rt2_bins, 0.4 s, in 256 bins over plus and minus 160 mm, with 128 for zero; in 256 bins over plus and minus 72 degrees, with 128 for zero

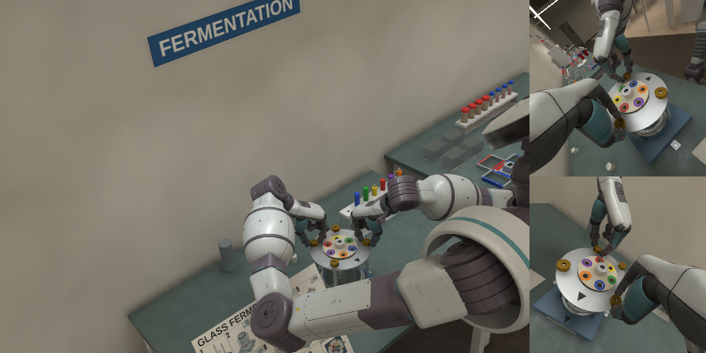R 560 -41 209, 1 0 -100, 100 7 1, 10, tips 18 37 153, 24 79 154, 9 55 80. L 678 80 211, 0 -2 -100, 29 96 -2, 9, tips 21 -38 153, 25 -80 154, 9 -54 83. Base. Camera -386 929 1378, 70 -46 -55, -61 -78 -12

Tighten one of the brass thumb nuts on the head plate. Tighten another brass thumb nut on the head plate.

0 129 128 131 127 128 195 230 128 125 129 128 131 128 128 128 128 127 129 125 129 127 195 231 128 131 128 128 126 128 128 128 128 128 128 128
